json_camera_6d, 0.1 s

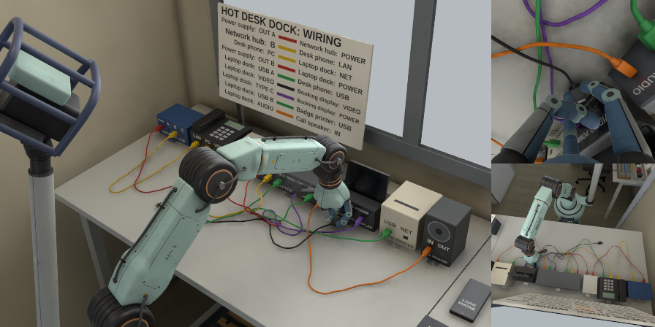R 244 158 1741, 16 74 66, 64 -59 50, 25, tips 0 28 102, 14 13 149, -14 -1 147. Base. Camera 1179, -7 -81 -58
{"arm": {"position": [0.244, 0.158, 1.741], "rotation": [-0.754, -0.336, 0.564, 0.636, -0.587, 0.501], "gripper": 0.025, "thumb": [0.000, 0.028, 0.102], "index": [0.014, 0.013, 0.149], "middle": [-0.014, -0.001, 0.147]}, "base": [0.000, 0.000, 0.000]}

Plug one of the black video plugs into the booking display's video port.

{"arm": {"position": [0.244, 0.160, 1.743], "rotation": [-0.754, -0.336, 0.564, 0.636, -0.588, 0.500], "gripper": 0.009, "thumb": [0.000, 0.028, 0.102], "index": [-0.007, 0.004, 0.138], "middle": [0.007, 0.003, 0.139]}, "base": [0.000, 0.000, 0.000]}
